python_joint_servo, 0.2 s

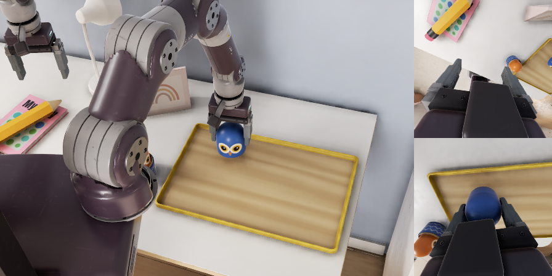R joints 23 56 31 68 0 25 -11, 468 -370 67, -1 1 -100, -21 -98 -1, 75. L joints -16 30 21 87 0 42 15, 489 61 276, 0 0 -100, 0 -100 0, 94. Torso joints 706. Base. Camera -473 -416 1053, 69 8 -72, 4 -100 -7
right.servo_j([0.410, 0.976, 0.545, 1.191, -0.002, 0.431, -0.200])
right.gripper.move(0.075)
left.servo_j([-0.272, 0.520, 0.367, 1.510, 0.007, 0.734, 0.267])
left.gripper.move(0.094)
torso.move(0.706)
base.move(0.000, 0.000, 0.000)

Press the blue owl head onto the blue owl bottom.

right.servo_j([0.331, 0.845, 0.601, 1.320, 0.006, 0.384, -0.129])
right.gripper.move(0.065)
left.servo_j([-0.272, 0.520, 0.367, 1.511, 0.007, 0.733, 0.267])
